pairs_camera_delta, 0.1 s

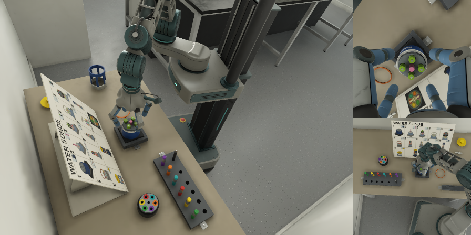R -180 2 879, -16 63 76, -83 33 -45, 94, tips 0 -57 157, 56 0 158, 0 56 157, -56 0 157. Camera 819, 16 -63 -76

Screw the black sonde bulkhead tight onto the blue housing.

position x=+11 y=+13 z=-29 rotation rx=+1.9 ry=-7.3 rz=-8.7 grip=+1 thumb thumb_x=+0 thumb_y=-1 thumb_z=+0 index index_x=+1 index_y=+0 index_z=+0 middle middle_x=+0 middle_y=+1 middle_z=+0 ring ring_x=-1 ring_y=+0 ring_z=+0
